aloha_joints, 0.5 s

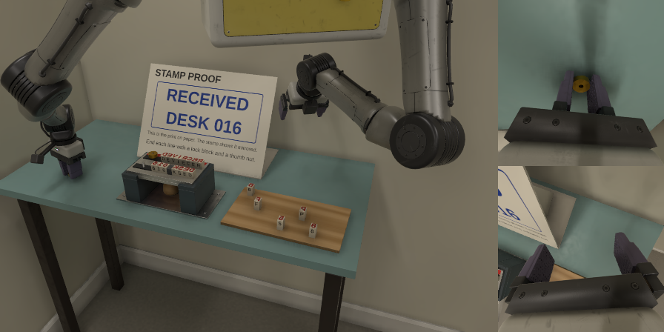R joints -34 1 -24 134 -24 -69 20, 262 -120 961, 57 0 -82, 0 -100 0, 94. L joints 12 45 -31 57 55 -58 -51, 388 537 767, 0 0 -100, 72 69 0, 24. Torso joints 535. Base. Camera -754 218 1422, 84 -16 -52, -19 -98 0
[0.211, 0.780, -0.541, 0.993, 0.956, -1.017, -0.894, 0.26, -0.585, 0.025, -0.425, 2.336, -0.416, -1.201, 0.349, 1.00, 0.535, 0.000, 0.000, 0.000]

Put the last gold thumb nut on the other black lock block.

[0.049, 0.837, -0.401, 1.300, 0.877, -1.142, -0.370, 0.15, -0.587, 0.026, -0.425, 2.336, -0.416, -1.199, 0.349, 1.00, 0.535, 0.000, 0.000, 0.000]
